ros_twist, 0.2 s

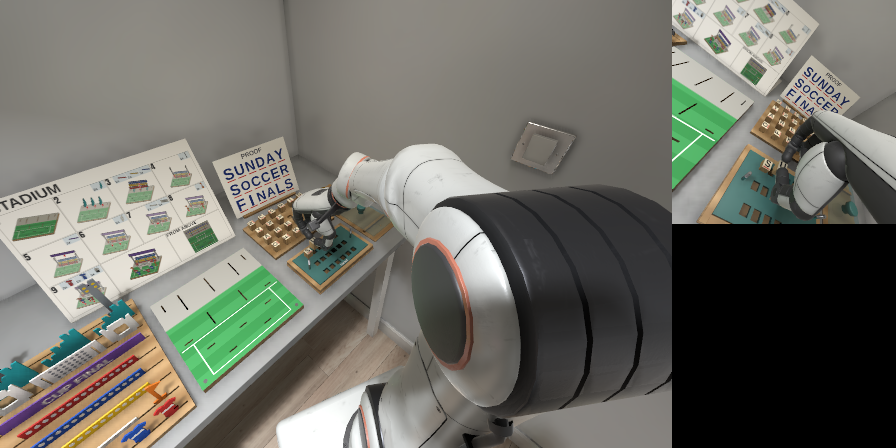R 523 -23 60, -1 0 -100, 93 36 -1, 2, tips 25 49 155, 26 83 156, 9 63 89, -14 60 80, -31 59 72. Camera 16 125 637, 66 -27 -70, -38 -92 0

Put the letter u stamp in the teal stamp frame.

twist: {linear: {x: 0.014, y: 0.005, z: -0.052}, angular: {x: 0.00, y: 0.00, z: 0.00}}
gripper: {position: 0.000}
thumb: {thumb_x: 0.000, thumb_y: 0.000, thumb_z: 0.000}
index: {index_x: 0.000, index_y: 0.000, index_z: 0.000}
middle: {middle_x: 0.000, middle_y: 0.000, middle_z: 0.000}
ring: {ring_x: 0.000, ring_y: 0.000, ring_z: 0.000}
little: {little_x: 0.000, little_y: 0.000, little_z: 0.000}
